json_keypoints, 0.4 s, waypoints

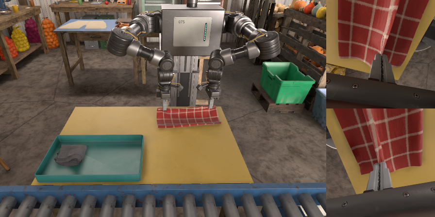R 397 -161 883, -1 0 -100, 100 7 -1, 2. L 378 102 881, 0 0 -100, -100 -7 0, 2. Base. Camera 1460 -195 1572, -84 2 -55, 2 100 1
{"right": {"points": [398.0, -161.6, 1003.4, 386.2, -162.3, 883.4, 408.2, -160.7, 883.3]}, "left": {"points": [377.6, 101.7, 1001.4, 367.3, 100.8, 881.3, 389.0, 102.4, 881.4]}, "base": [0.0, 0.0, 0.000]}

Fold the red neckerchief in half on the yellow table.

{"right": {"points": [371.6, -163.3, 973.7, 359.8, -164.0, 853.7, 381.7, -162.4, 853.6]}, "left": {"points": [351.5, 99.6, 970.7, 341.3, 98.6, 850.7, 362.4, 100.1, 850.8]}}
